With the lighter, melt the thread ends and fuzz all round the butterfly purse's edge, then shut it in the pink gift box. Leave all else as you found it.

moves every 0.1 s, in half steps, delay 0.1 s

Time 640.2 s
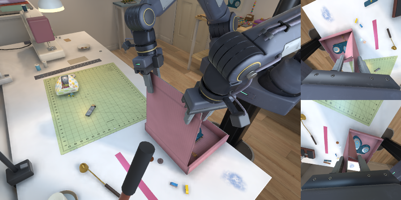C540 R503590371521597486555500583041e537506437 L531590334493597525404500473042e606507343

R503498495500522500500 L495498506500478500492
R503500495499522498492 L495498504501478502500
R501498496498524501500 L497498505501476502492
R503498495500524500492e501496504 L497498503500474500500
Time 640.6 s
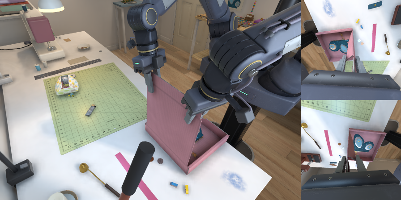C540 R503590370519597483567500574029e538504437 L530590335489597523409500458028e606506345

R503498495500524500500 L495498504500476500492
R500498492500518500492 L490498501500484500500
R499498490498508501500 L490498503500492500494
R502498493498502501494 L492498502
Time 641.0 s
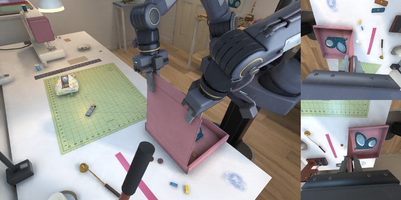C540 R503590369515597480580500560014e539503438 L528590335485597521419500442015e606504347

R501498497 L497498505501500502497
R502498499500500500497
L501498504500500500497
R502498499500500500497
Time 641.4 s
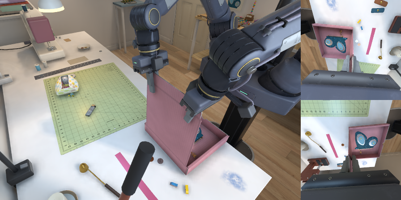C540 R503590368515597479581500559007e539503437 L527590335484597520420500440008e606505347

hold
R504500501500500500540 L501500504501500502540
R504500501500500500540 L501500504501500502540
R504498501500500500540 L501498504500500500540
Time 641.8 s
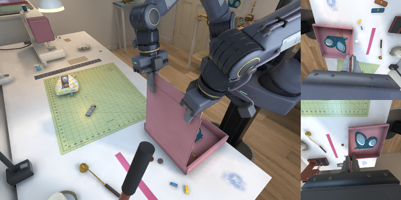C540 R503590368515597479581500559007e539503437 L527590335484597520420500440007e606504347

R503498501500500500540 L501498502500500500540
R501498502498500501540 L501498502500500500540
R501500502500500500534 L503500501501500502540
R503500501500500500500 L503500501501500502528
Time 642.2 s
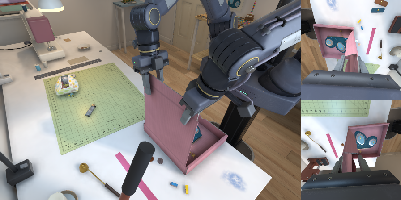C540 R503590368515597479580500559047e539503437 L527590335485597520420500440043e605505347

hold
hold
R501498502
hold
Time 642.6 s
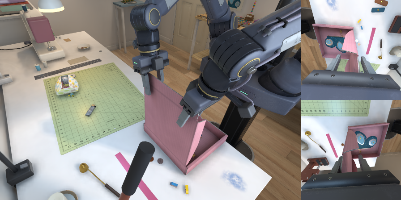C540 R503590368515597479580500559047e539503437 L527590335484597521420499440064e606504347

hold
hold
hold
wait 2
R501492497500500500497 L513486494
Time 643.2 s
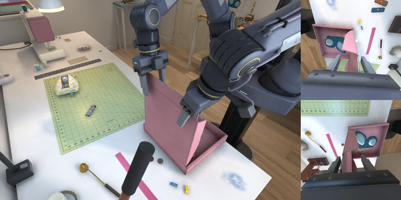C540 R503590368515597479580500559064e539503437 L527590335484597521420499440064e606504347

R501484491500500500496 L526476483500500500496
R501474483 L544474455
R500466475497500497500 L556478430499504498500
R508468470491500492496 L558486430496520499496
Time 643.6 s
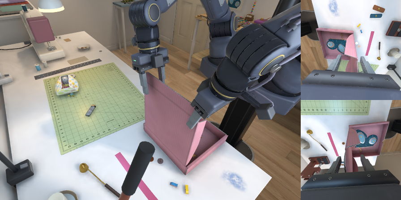C540 R503586365516596479581500559060e540504436 L534586328484597521420499440060e610502345

R512472471486500488500 L552494446489542499500
R515474474480500483496 L546504467482568497496
R519476475477500480500 L540512481477588495500
R521478473477500480496 L536520489476596497496
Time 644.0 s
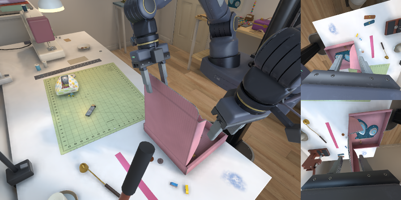C540 R505580358526591468580499559052e538505436 L544586317493599515403497477052e615502341

R522480470479500481500 L533524492477596499500e515500493
R526486469486500488496 L530536495476598505496
R528492468491500492500 L528548502478598511500
R523496474497500497496 L526556509481598514496
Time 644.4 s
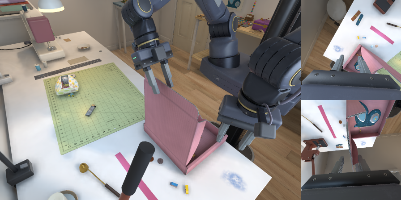C540 R509577352535583457580497560044e535508438 L550591315498600502409497541044e619501340

R517498482 L521564514483598518500
R508498493500500500496 L516566516485596519496
L511568522490598520500
R501498502498500501496 L505572528496598522496
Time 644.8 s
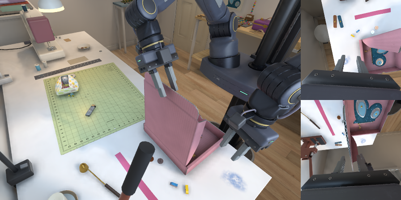C540 R513577347536582456580497560036e535508436 L555605317483598495461498592036e627502336

L498574534501596523500e532574421
R501498502500500500496 L493572538503592524496
L490572541505588522500
R501500504500500500496 L484572543506578519496
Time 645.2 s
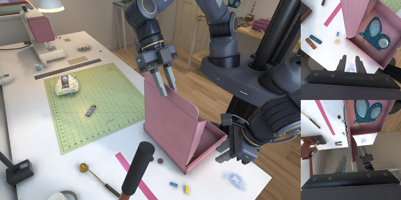C540 R513576347536582455580497560028e535508436 L554624325468593516541498591028e633516320

L478566543507562515500
R501498504500500500496 L479560540507550510496
L484550530504538507500
R501498502500500500496 L491538518502522506496
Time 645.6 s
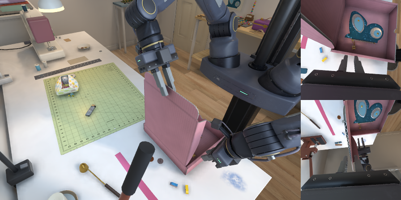C540 R513577348536582456580497560020e535508436 L550638334471589535576499565020e632539310

L498526507501506502500
R503498503499500503496 L501518502500500500496
R503498503495500506500 L501512502
R506500505488500514497 L501508502500500500497
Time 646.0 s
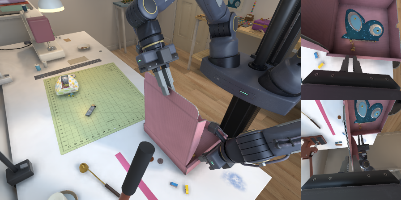C540 R513576348535582455580498560012e535508436 L549643335472588538580500560012e630546308

R507500508482500522500
R512498511477500532497 L503508501499498498497
R512500513472500538500
R515502514469500541500 L503508503497500499497
